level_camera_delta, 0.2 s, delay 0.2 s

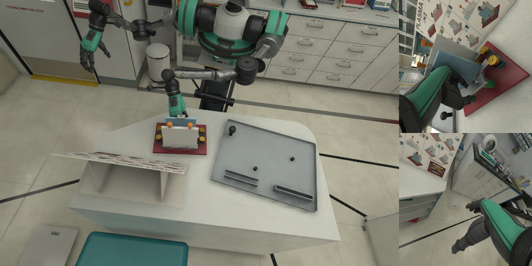R -406 647 794, 0 100 1, -45 1 -89, 96, tips 15 -12 123, 21 106 124, 4 106 125, -13 107 122, -28 104 102. L -25 792 586, 38 93 -4, 0 4 100, 11, tips 13 -27 124, 16 -61 126, 7 -45 63, -10 -43 56, -22 -42 51. Base. Camera 868, 7 83 55, 100 -8 0

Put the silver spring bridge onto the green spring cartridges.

R500499500t500500500 L500501500500500500500t500501500i500500500m500500500r500500500l501500501 B500500500
